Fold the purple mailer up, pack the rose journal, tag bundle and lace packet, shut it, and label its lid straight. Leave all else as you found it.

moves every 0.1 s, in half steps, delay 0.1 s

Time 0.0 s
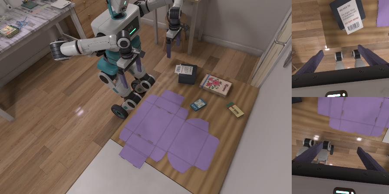C554 R463685419500600500447500415128e388623415 L527699490500600500447500415128e541643563

hold
R500494500 L500494500
R500480500e500482500 L500480500e500482500
R500464500e500464500 L500464500e500464500
R500456500e500456500 L500456500e500456500
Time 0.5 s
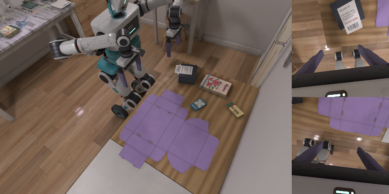C554 R463682419500600500447500415128e388621415 L527696490500600500447500415128e541641563

R500456500e500458500 L500456500e500458500
R500462500e500460500 L500462500e500460500
R500478500e500470498 L500478500e502472500
hold
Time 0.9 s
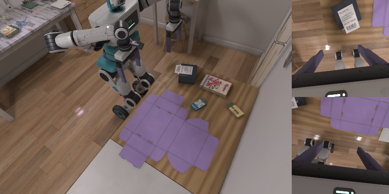C554 R463673419500600500447500415128e388612415 L527687490500600500447500415128e541632563

hold
hold
L500496500
hold
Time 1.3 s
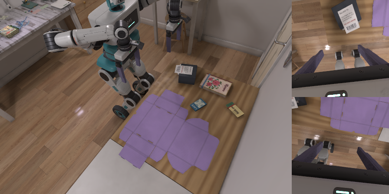C554 R463673419500600500447500415128e388610415 L527687490500600500447500415128e541631563

B500500501
B500500506
B500500513
B500500521
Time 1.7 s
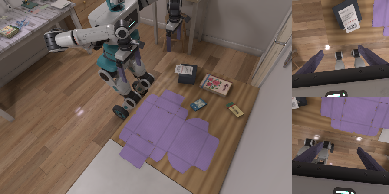C554 R464673419500600500448500414128e389610415 L528687491500600500448500414128e541630564

L500500502 B500500528
B500500535
B500500541
R502500502 B500500547
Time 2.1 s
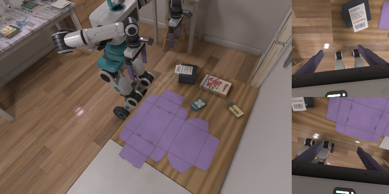C554 R475673424500600500457500410128e399610412 L531687501500600500457500410128e538630573

B500500553
L500500502 B500500559
B500500564
B500500568
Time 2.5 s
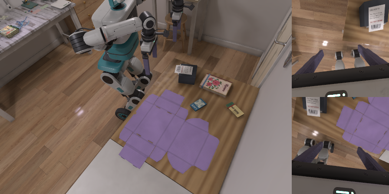C554 R493673434500600500472500404128e419610409 L536687520500600500473500404128e530630591

B500500571
B500500574
B500500578
B500500580
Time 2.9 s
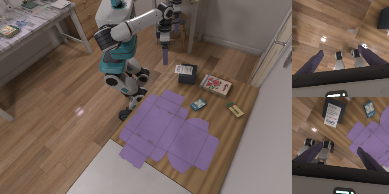C554 R516673454500600500498500400128e454610412 L535687548500600500498500400128e510630618

R500498502 L500500502 B500500581
B500500582
R500500500 B500500582
B500500581
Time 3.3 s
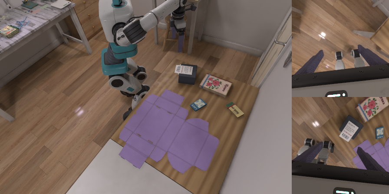C554 R534672479500600500523500403128e484610423 L528687575500600500523500403128e486631636

B500500580
B500500578
B500500576
B500500573
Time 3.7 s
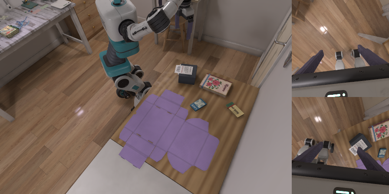C554 R543672503500600500543500410128e503610436 L517687596500600500543500410128e466631645

B500500569
B500500564
B500500559
L502500498 B500500554
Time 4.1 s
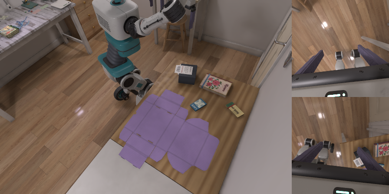C554 R547672531500600500563500422128e526610459 L500687615500600500563500422128e436631652

B500500549
R500500498 B500500543
B500500536
B500500529
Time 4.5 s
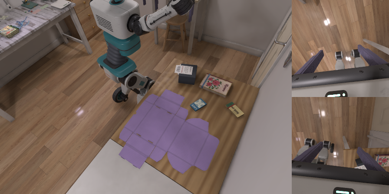C554 R546672547500600500573500432128e535610473 L489687624500600500573500432128e420631652

B500500522
B500500515
R502500498 L502500500 B500500508
B498500502
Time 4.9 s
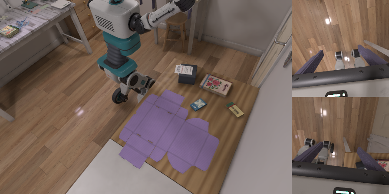C554 R545672553500600500576500435128e538610478 L484687627500600500576500435128e414631651

B491500500
B482500500
B472500500
B463500500
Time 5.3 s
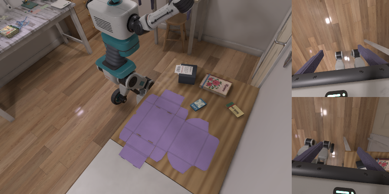C554 R541673547500600500576500435128e533610472 L480687622500600500576500435128e410631646

B455500500
B449500500
B443500500
B438500500
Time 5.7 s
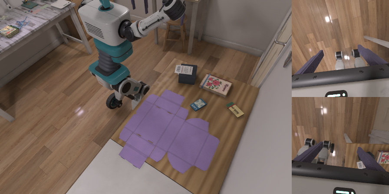C554 R528673533500600500576500435128e523610460 L468687607500600500576500435128e399631634

B435500500
B434500500
B433500500
L500500500 B434500500
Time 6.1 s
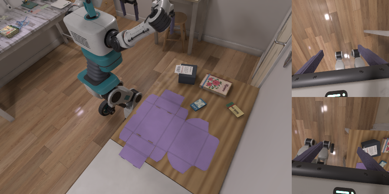C554 R507672508500600500576500435128e500610433 L446687582500600500576500435128e376631606

B436500500
B440500500
B445500500
B451500500
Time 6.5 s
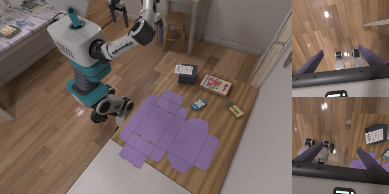C554 R489672487500600500576500435128e482610412 L429687561500600500576500435128e358630585

B458500500
B466500500
B475500500
B485500500
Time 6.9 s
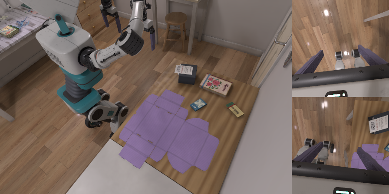C554 R480672476500600500576500435128e474610402 L419687550500600500576500435128e350630575

B494500500
B499500497
B500500491
B500500483
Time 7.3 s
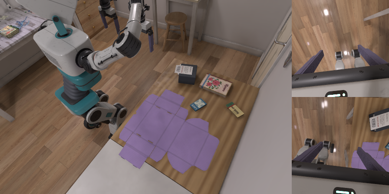C554 R478672472500600500575500434128e470610398 L419687548500600500576500434128e349630572

B500500476
R500500498 B500500469
L502500500 B500500463
B499500457
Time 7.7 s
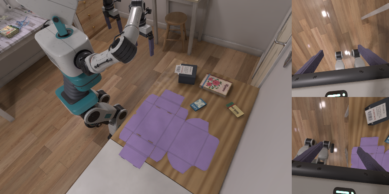C554 R479672463500600500570500429128e467610391 L426687543500600500570500429128e356630573

B499500451
B500500445
B500500440
B500500436
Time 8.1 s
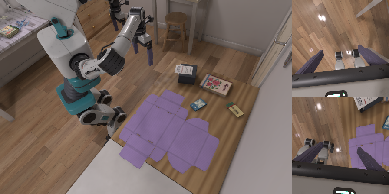C554 R479672444500600500558500419128e456610375 L439687531500600500558500419128e374630572

R500500498 L500500498 B500500432
B500500428
B500500424
B500500422
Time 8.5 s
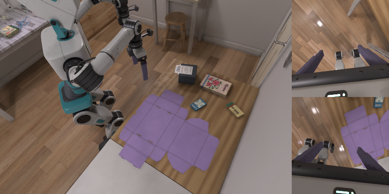C554 R474672418500600500539500408128e437610357 L453687512500600500539500408128e398630566

B500500420
B500500419
B500500418
B500500418
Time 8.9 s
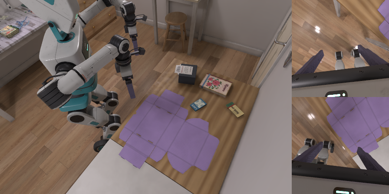C554 R461672391500600500515500401128e411610341 L465687487500600500515500401128e424630553

B500500418
B500500419
B500500421
B500500424
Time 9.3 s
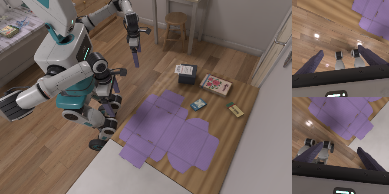C554 R442672367500600500490500401128e380610331 L469687459500600500490500401128e447630534

B500500427
B500500430
B500500434
B500500439
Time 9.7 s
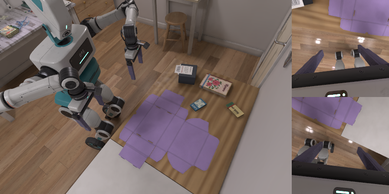C554 R421672351500600500468500405128e352610330 L468687435500600500468500405128e463630512

B500500444
B500500449
B500500454
B500500461
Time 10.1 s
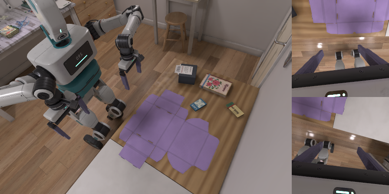C554 R402672342500600500452500412128e330610333 L463687417500600500452500412128e471630492

B500500468
B500500474
R502500502 B500500481
L500500502 B500500488
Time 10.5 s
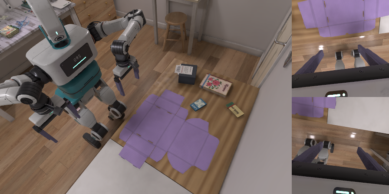C554 R391672339500600500444500417128e317610337 L459687407500600500444500417128e475630480

hold
hold
hold
hold
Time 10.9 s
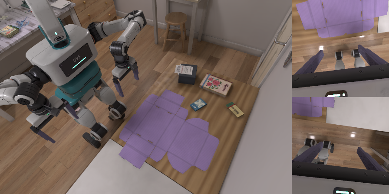C554 R390672339500600500443500418128e315610338 L458687406500600500443500418128e475630478

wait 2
R499498496500502498500
R498498488501508496500
R496496478503514493500
R496494470502520491500e478512500
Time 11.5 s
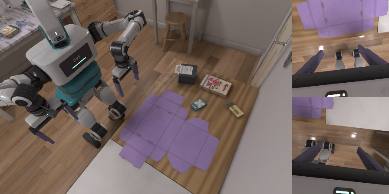C554 R390672337502600501440502420128e314611338 L458687406500600500443500418128e475631478

R493494463504526489500e470516502
R489494455506532487500e463524499
R488498447507536484500e460534496
R487500442509538482500e458540496
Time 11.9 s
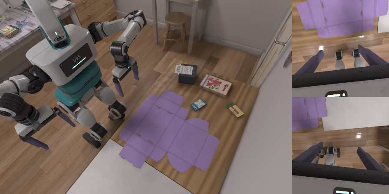C554 R388671328512599503425511435128e307615338 L458687406500600500443500418128e475631478

R484504440512542479500e458550494
R484512438516546478500e458556494
R486522438519546480500e466562492
R490530439523546481500e473570489
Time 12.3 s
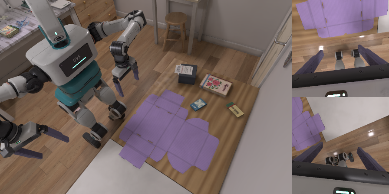C554 R384673313532594507410533470128e296630336 L458687406500600500443500418128e475631478

R497540442527546480500e481578487
R506550448529546482500e491582485
R518558456532542486500e505584483
R534564465532538488500e517584484
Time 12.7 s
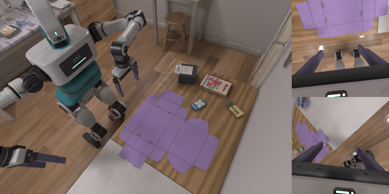C554 R385682302547587514412547506128e293644334 L458687406500600500443500418128e475631478

R550572476535534489500e533592479
R569572489535530493500e547580479
R590566503532524496500e564564475
R603562515531520500500e575556477
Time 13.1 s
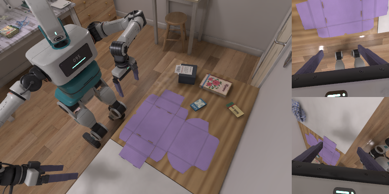C554 R400700298558578525422545543128e305666327 L458687406500600500443500418128e475631478

R613554527527516503500e588546479
R621544537522512506500e596532481
R625534547516508509500e603516484
R626522551511506512500e608500489
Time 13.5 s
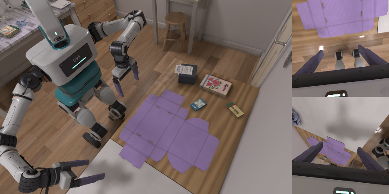C554 R423709305558575533424534556128e320673324 L458687406500600500443500418128e475630478

R622510551505506513500e607488495
R616500551499506515500e606476502
R607492548492504514500e601462507
R598484544486504513500e594452512
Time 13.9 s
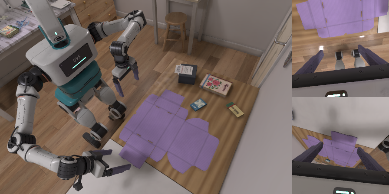C554 R450711316550580533423523560128e345671323 L458687406500600500443500418128e475630478

R587480536480506512500e589448517
R572478525476506513500e580446523
R558480513474506511500e568442525 Le500500502
R545484503472506512500e556444528
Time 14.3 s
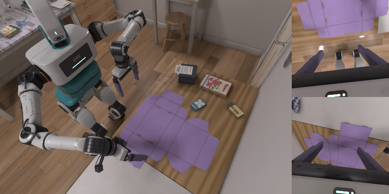C554 R468706323542589519423524559128e366660326 L458687406500600500443500418128e475630478

R533486493471504510500e546452526
R524488487473502509500e536458526
R515492481475504509500e535464524
R510492480477504509500e527474521
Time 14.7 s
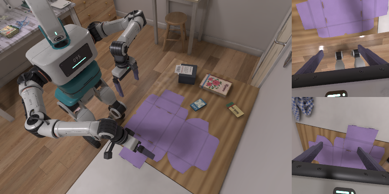C554 R475704321535594498422530556128e377649332 L458687406500600500443500418128e475630478

R506490480481502508500e518478519
R503490483483500505500e515482513
R503492485487500505500e511486512
R502496489491502504500
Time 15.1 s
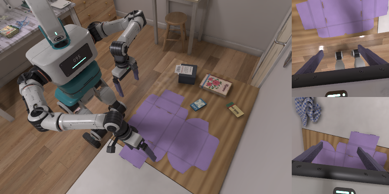C554 R476702317530594484422533552128e382643337 L458687406500600500443500418128e475630478

R501496496
R500498498
hold
hold
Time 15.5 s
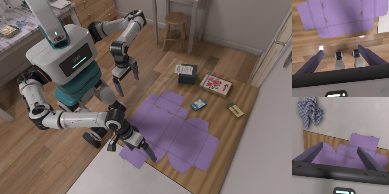C554 R476701316528594481422534552128e383642338 L458687406500600500443500418128e475630478

L504500499500498500489
L524504499496486499500
L547510499494472499479
L557512499492466500500
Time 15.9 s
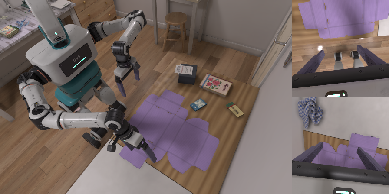C554 R476701316528594481422534552128e383642338 L462688406500600498450499414111e476631479

L559510499491466498489
L557510501491466498500
L557512499491466498489
L557512499491466498500
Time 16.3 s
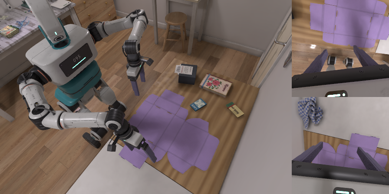C554 R476701316528594481422534552128e383642338 L475690406503600492474493404086e477633485

L559510499491466498490
L557510499491466498500
L559510499491466498489
L559510501493468497500
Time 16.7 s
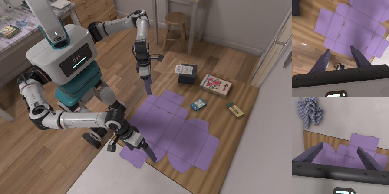C554 R476701316528594481422534552128e383642338 L489693405507599487503486401064e479636489

L557510499491468498489
L557510499491466498500
L559510501491466498490
L559510501491466498500
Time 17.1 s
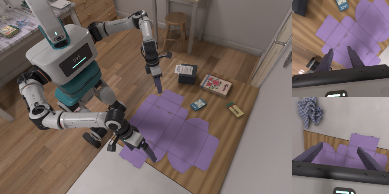C554 R476701316528594481422534552128e383642338 L502695405512598483528480406043e479638490

L559510501491466498489
L557510501491466498500
L557510499491466498489
L559510501493466497500e498500490
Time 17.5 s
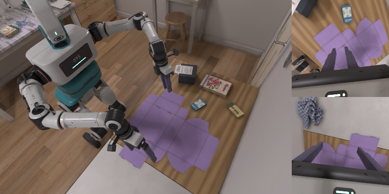C554 R476701316528594481422534552128e383642338 L515697405518596481551474418021e480640489

L559510501493468497490
L559510501491468498500
L557510501491466498489
L557510501491466498500
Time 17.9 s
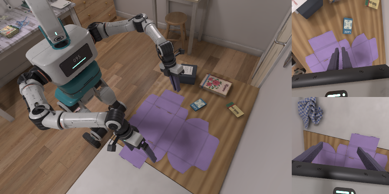C554 R476701316528594481422534552128e383642338 L528700405524595481570469436000e479641486

L555510501491468496500
L535506501495480497500
hold
hold
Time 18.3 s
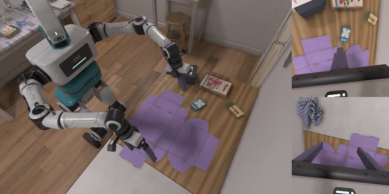C554 R477701316528594481422534552128e383642338 L536701406528594481579466449000e479642483

hold
R504510499500500500460 L504510497
R507524496500500500460 L507524495
R510546498500500500460 L507546493
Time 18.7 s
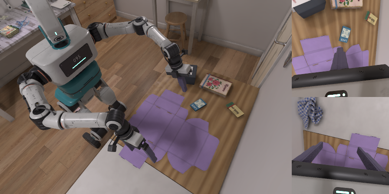C554 R477702316528594481422534552128e383643338 L536703405529594481579466448000e479643483

R513564502 L504562491
R513572502500500500460 L503572493
R511572502500500498460 L505572493
R511570504500500498460 L504570491
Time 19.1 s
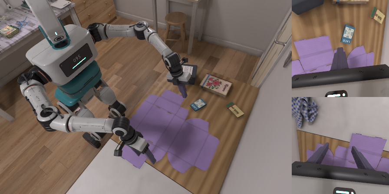C554 R480718316528594481422534552064e386651339 L538718403528594481579466448000e480651480

R511566504500500500460 L502566491
R506540501498500500460 L503540495
R502512500498500500475 L502512500
hold
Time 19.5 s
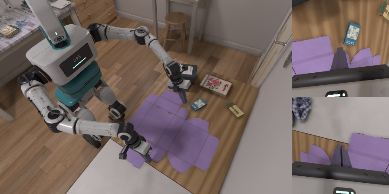C554 R481728316528594481422534552000e388656341 L538728402528594481579466448000e479655478

hold
R499524504 L496524501
R497546507 L494546499
R497544505 L494544499
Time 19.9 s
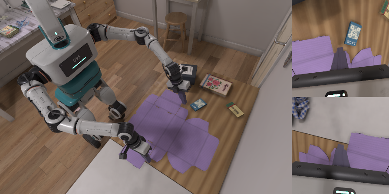C554 R481731317528594481422534552000e388657341 L537731402528594481578466448000e479656478

R499526504 L496526499
R498512502 L496514501
R500508500 L500506500
hold
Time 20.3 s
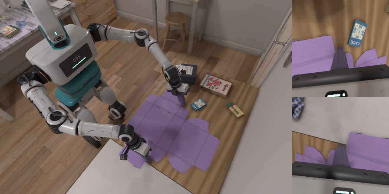C554 R481735317529594481422535552000e388660341 L537736402529594481578465448000e479659478

hold
R496504509 L490504500
R489502516 L478502504
R474500523 L462500512
R460500526 L452500517
